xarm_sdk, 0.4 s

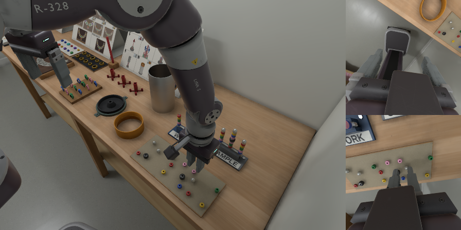R 373 -455 77, 1 0 -100, -33 -94 0, 20. L 347 -54 293, 0 0 -100, 0 -100 0, 94. Base. Camera 50 -518 592, 66 27 -70, 37 -93 -1
right.set_servo_cartesian([373.4, -454.7, 77.5, -179.9, -0.3, -19.6])
right.set_gripper_position(184)
left.set_servo_cartesian([346.8, -54.0, 292.8, -179.9, 0.1, 0.0])
left.set_gripper_position(850)
base.move(0.0, 0.0, 0.0)

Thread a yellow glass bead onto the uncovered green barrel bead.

right.set_servo_cartesian([304.9, -495.9, 54.8, -180.2, 0.0, -19.6])
left.set_servo_cartesian([346.4, -53.7, 292.9, -179.9, 0.1, 0.0])
base.move(-0.1, 0.0, 0.0)
